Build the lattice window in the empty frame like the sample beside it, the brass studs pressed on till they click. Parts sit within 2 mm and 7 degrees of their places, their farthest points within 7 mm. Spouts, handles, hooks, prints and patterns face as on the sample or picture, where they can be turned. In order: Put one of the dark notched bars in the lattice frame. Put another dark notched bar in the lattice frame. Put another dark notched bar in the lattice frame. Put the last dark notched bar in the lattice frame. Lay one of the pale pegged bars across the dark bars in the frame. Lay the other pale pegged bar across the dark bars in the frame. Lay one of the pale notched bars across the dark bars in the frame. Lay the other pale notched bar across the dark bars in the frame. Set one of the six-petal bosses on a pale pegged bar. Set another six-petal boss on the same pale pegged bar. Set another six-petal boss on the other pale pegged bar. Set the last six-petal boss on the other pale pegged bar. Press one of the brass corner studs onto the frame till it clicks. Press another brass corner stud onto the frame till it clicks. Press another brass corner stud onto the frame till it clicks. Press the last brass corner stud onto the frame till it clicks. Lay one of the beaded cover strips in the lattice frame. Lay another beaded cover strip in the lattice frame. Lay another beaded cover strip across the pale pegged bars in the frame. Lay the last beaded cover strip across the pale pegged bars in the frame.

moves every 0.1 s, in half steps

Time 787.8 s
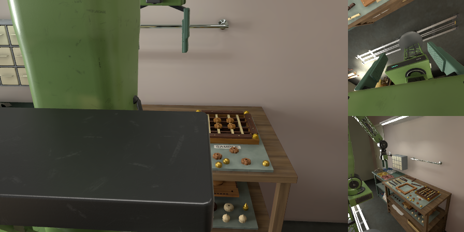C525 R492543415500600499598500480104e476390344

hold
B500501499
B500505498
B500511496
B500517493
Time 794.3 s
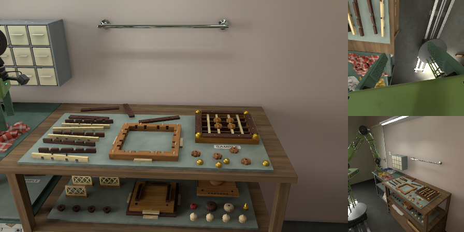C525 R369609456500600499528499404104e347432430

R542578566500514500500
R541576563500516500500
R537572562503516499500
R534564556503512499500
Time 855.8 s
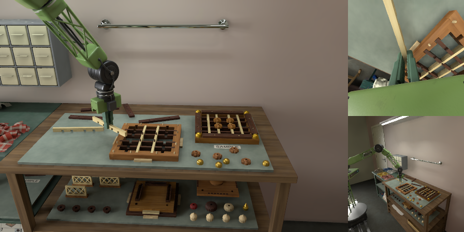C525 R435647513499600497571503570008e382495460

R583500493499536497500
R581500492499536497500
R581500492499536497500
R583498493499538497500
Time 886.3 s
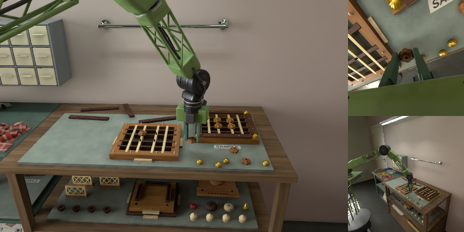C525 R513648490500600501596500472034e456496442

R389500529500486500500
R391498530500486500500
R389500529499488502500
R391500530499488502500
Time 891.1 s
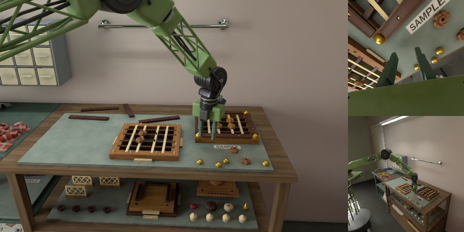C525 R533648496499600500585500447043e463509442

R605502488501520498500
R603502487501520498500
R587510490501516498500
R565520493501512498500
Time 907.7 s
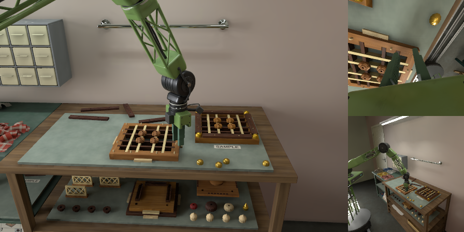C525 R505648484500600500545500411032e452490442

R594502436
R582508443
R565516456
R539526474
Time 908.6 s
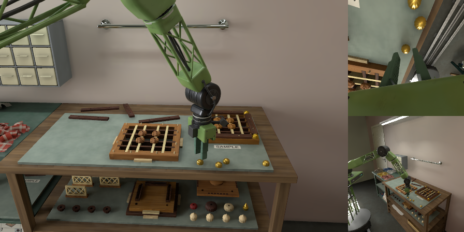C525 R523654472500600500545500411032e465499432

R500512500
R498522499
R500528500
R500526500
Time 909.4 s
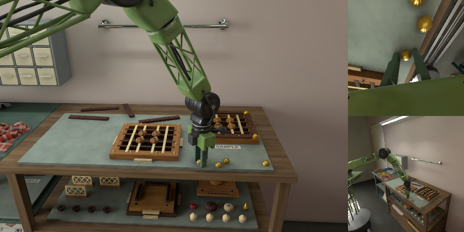C525 R522662472500600500545500411032e467505433

hold
R500498500500500500468
hold
hold
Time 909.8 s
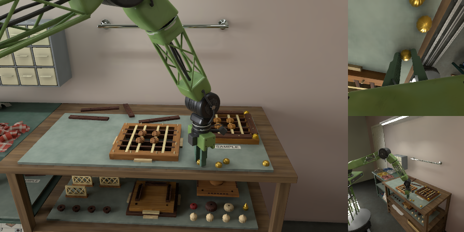C525 R522662472500600500545500411024e467505433

hold
hold
hold
hold
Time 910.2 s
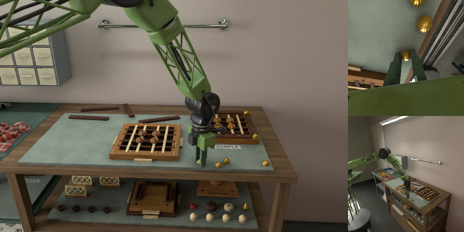C525 R522662472500600500545500411023e467505433

hold
R497482501
R496460505
R482442516
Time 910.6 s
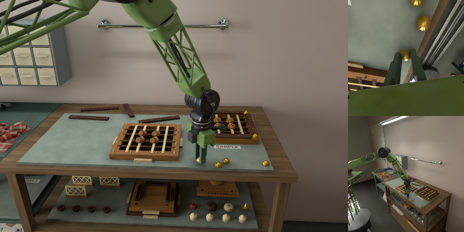C525 R522658472500600500545500411023e466501433

R463442531500496500500
R442454552500494500500
R425474566500494500500
R416490575500492500500
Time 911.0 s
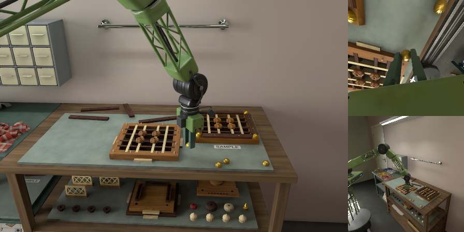C525 R511648483500600500548500412023e457492439

R413498576500492500500
R414500574500492500500
R413500576499492502500
R413500576499492502500
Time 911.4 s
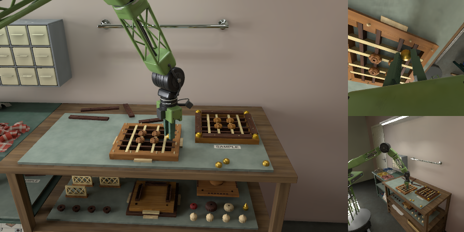C525 R492648499500600500553500415023e445491451

R413500576500494500500
R414500574500494500500
R414500574502492501500
R416500575502492501500
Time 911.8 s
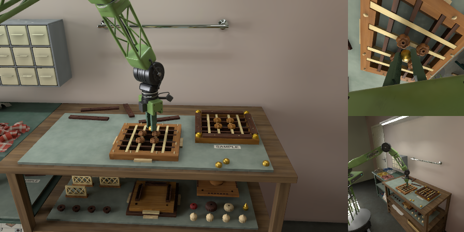C525 R474648515500600500557500418023e432491462

R416500575500492500500
R413500576500492500500
R414500574500492500500
R424500568500494500500
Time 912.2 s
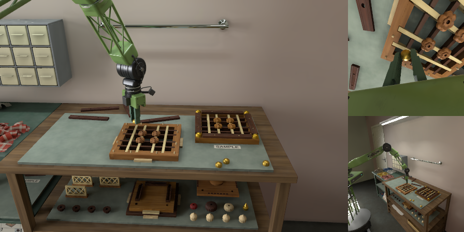C525 R455648531500600500562500422023e418492473

R435504558499494502500
R458514538
R480522519502498501500
R493516506
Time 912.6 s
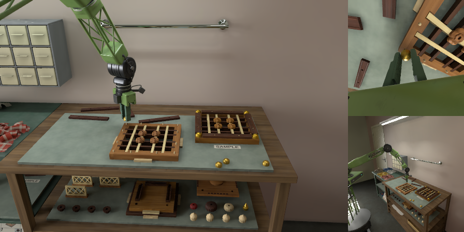C525 R446651540500600500564500423023e411496479

hold
hold
R500500500
R500502500
R502510501
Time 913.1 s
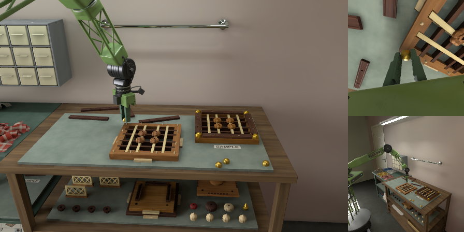C525 R445651540500600500564500423023e411496479

R502518501
R502526501
R500526500
R500532500
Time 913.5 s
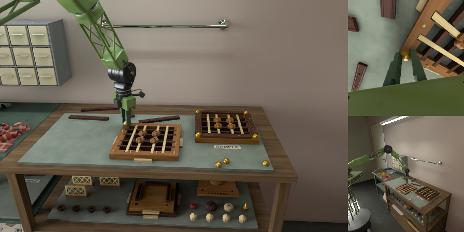C525 R446656540500600500564500423023e412500480

R500534500
R500536500
R500534500
R500524500
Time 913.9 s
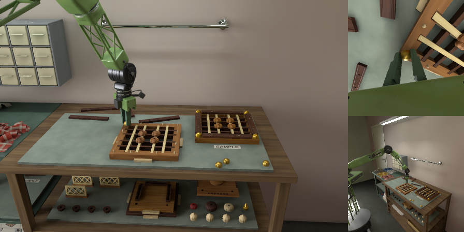C525 R446656541500600500564500423023e412500480

R500516500
R500514500
hold
R500512500
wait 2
R500504500
R500498500
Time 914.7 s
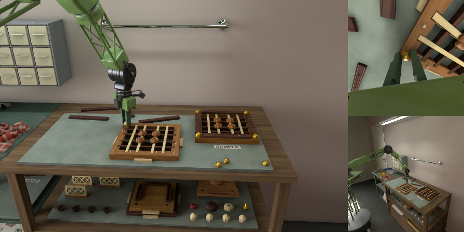C525 R446656541500600500564500423023e412500480

R500494500
R500492500
hold
hold
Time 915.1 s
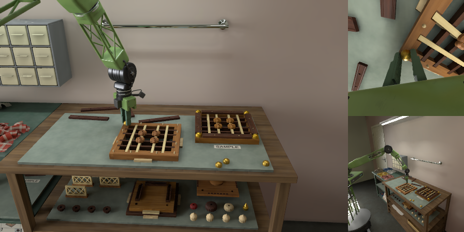C525 R446655541499600501564501423023e412499480

hold
R500502500
R500504500
R500504500
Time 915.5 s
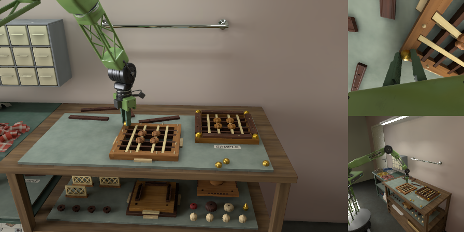C525 R446656541500600500564500423023e412500480

hold
hold
R500502500500500500510
R500502500500500500509
hold
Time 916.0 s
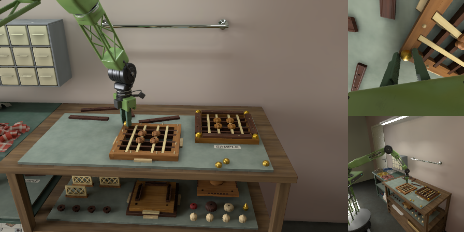C525 R446656541500600500564500424032e412500480

hold
hold
hold
R500484500
R504468497
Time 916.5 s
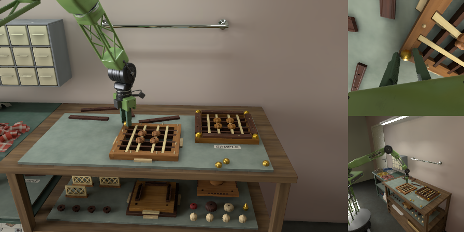C525 R446655541500600500564500424032e412499480

R518462484
R536470471
R560480453
R576486441
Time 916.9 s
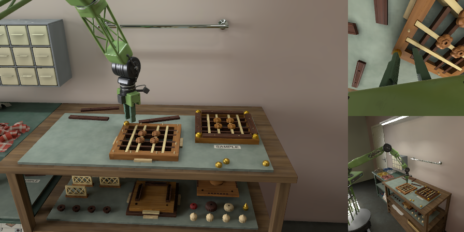C525 R453648535500600500564500423032e417493474

R586494434
R587500433
R587500433
R586500434
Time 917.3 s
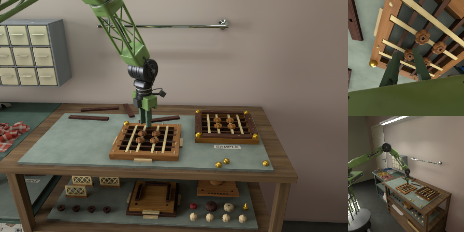C525 R472647520499600500564501424032e430492465

R586500434
R584500434
R585500432
R587502433
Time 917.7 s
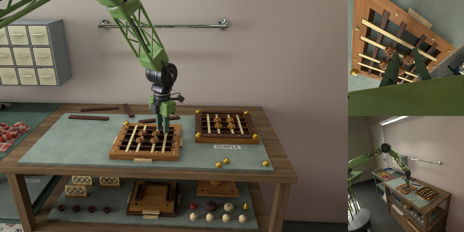C525 R490647506499600500564501424032e442492455

R586502434
R586500434
R584498434
R586500434
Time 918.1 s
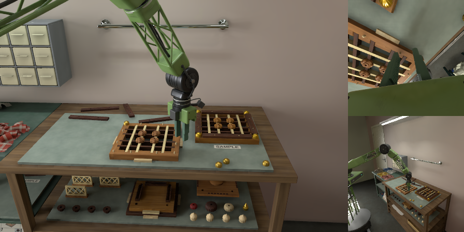C525 R508647492499600500564501424032e454494444

R586500434
R586500434
R586500434
R581502436
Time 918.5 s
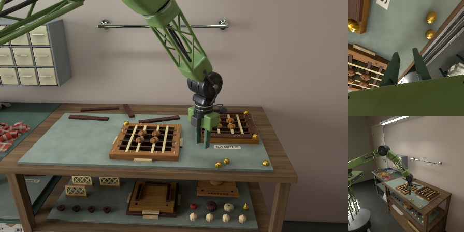C525 R527647478499600500564501424032e464498433

R570510445
R555518458
R533528476
R517532488
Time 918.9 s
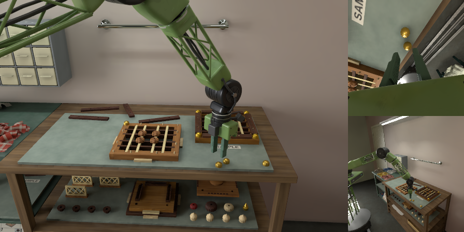C525 R539651468499600500564501423032e472504426

R504522497
hold
hold
hold
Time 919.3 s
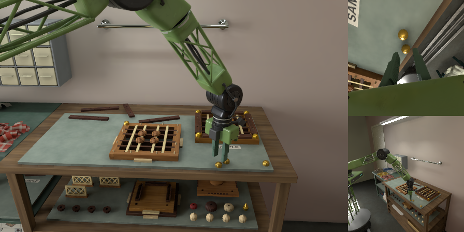C525 R539654468500600500564500424032e472506426

R500512500
R498524499
R498530499
R498528499501500498500
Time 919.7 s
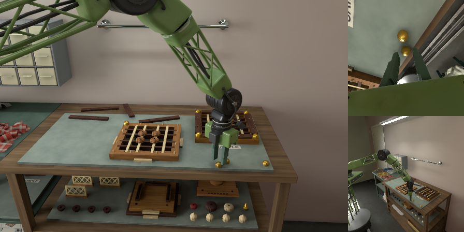C525 R539658468499600500564500424032e473509426

R500524500
R500522500
hold
R500504500
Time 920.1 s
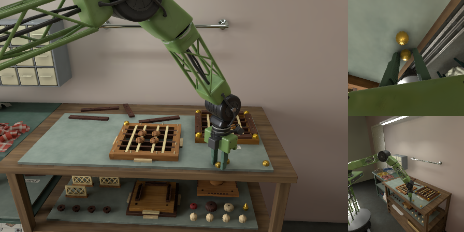C525 R539662468500600500564500424032e474512427

R500500500500500500468
hold
hold
hold
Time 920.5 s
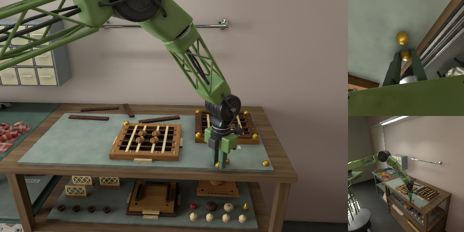C525 R539662468500600500564500424024e474512427

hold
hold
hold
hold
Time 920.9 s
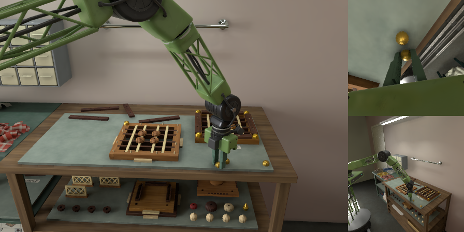C525 R539662468500600500564500424023e474512427

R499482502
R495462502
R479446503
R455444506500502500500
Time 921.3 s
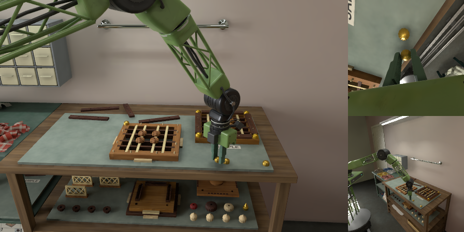C525 R537655468500600501564500424024e472506427

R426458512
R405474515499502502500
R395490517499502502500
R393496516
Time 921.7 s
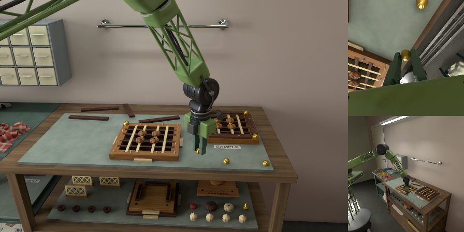C525 R518649471500600500563500423024e462492431

R390498517500502500500
R390500517499504502500
R390500517
R393500516500502500500
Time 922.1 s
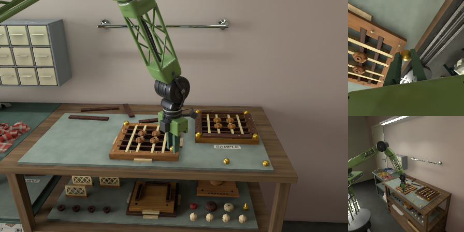C525 R495649475500600500562500421023e452484439

R393500516500502500500
R390500517
R392500518499502502500
R393498516
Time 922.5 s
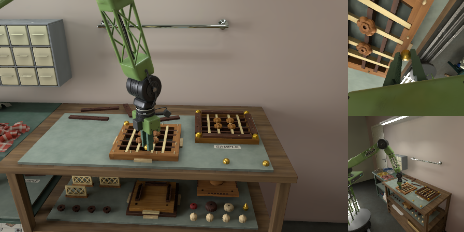C525 R472649478501600500561500420023e440479447

R393500516500502500500
R393502516500504500500
R402500516
R419500513
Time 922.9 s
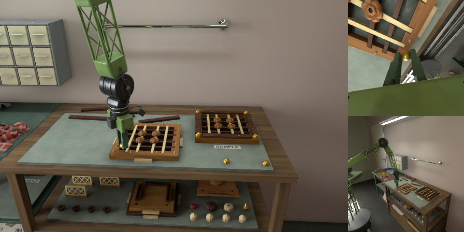C525 R449649482501600500559500419023e428475455

R447510508
R471518504
R491514500
hold
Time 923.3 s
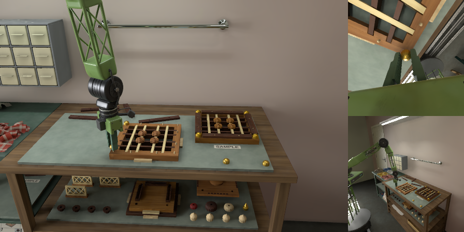C525 R442652483501600500559500419023e424476459

hold
hold
R499510502
R499518502
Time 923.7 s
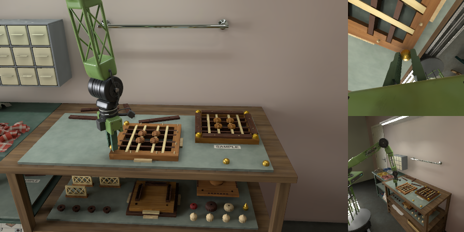C525 R442652483501600500559500419023e424477460

R499526502
R500526500
R500530500
R500534500
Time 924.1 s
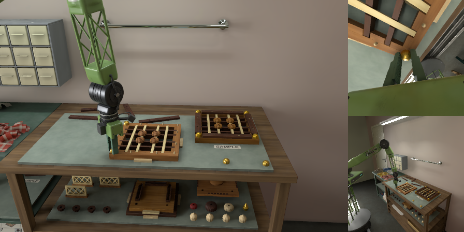C525 R442656483500600500559500419023e425481461

R500536500
hold
R498526499
R498516499
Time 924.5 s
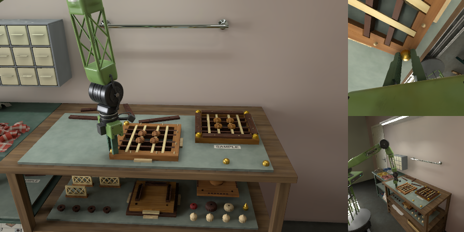C525 R442656483501600500559500419023e425481461

R498514499
hold
hold
R500504500
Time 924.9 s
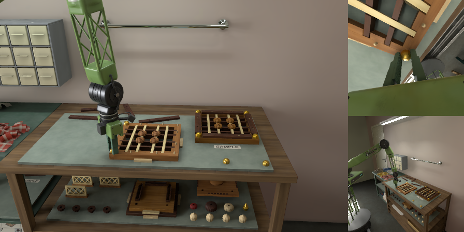C525 R442656483501600500559500419023e425480461

R498498499
R500494500
R500492500
hold
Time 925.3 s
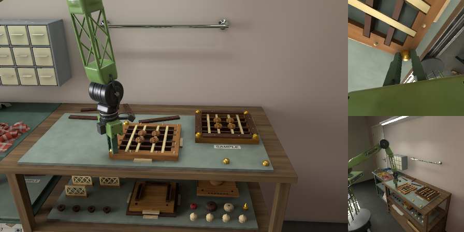C525 R442655483500600500559500419023e425480461

R500496500
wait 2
R500502500
R500506500
hold
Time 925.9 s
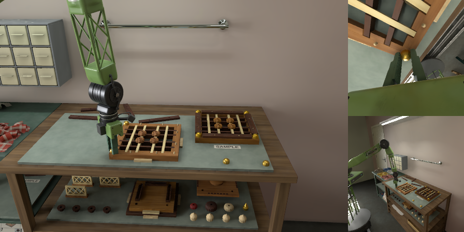C525 R442656483501600500559500419023e425480461

hold
R500502500499500502510
R500502500499502502509
R500502500500502500500
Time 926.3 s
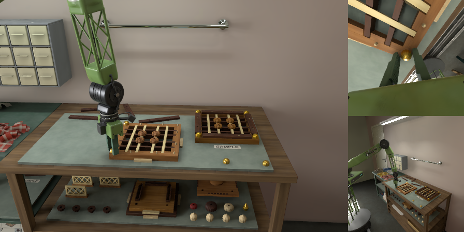C525 R442656483500600500558500419032e425480461

hold
R500502500
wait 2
R501486498
R504470500
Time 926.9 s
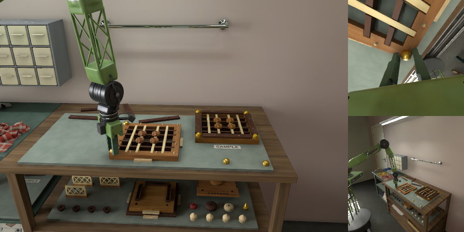C525 R442655483500600500558500419032e425479461

R523462498
R545468494
R574478493
R595486492
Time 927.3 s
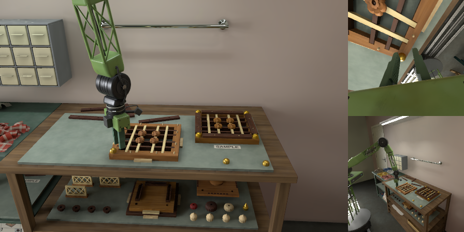C525 R451648482500600500558500419032e428475455

R606494490
R606500490
R606500490
R608502491
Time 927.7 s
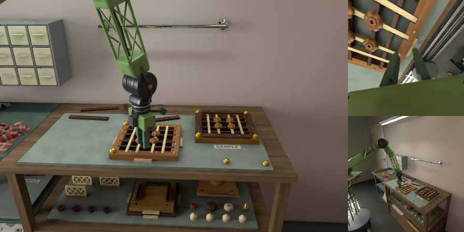C525 R473647480500600500558500419032e440478446

R608502491
R606500490
R606500490
R607500489
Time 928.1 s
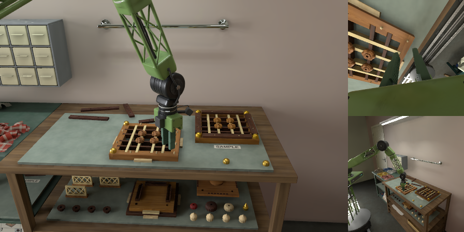C525 R496647478500600500558500419032e451485439

R606500490
R606500490
R606502490
R606500490
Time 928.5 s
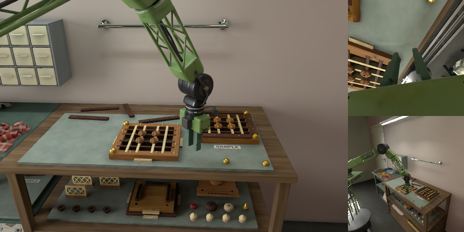C525 R519647476500600500558500419032e462493433

R606500490
R604502491
R588512493
R567520494
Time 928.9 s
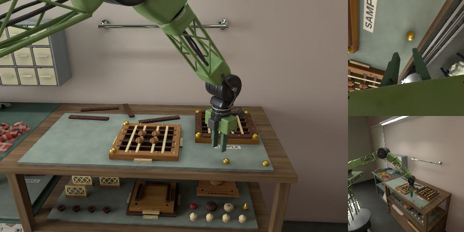C525 R541648473499600500558500419032e471505428

R539528496
R519532498
R506520501
hold
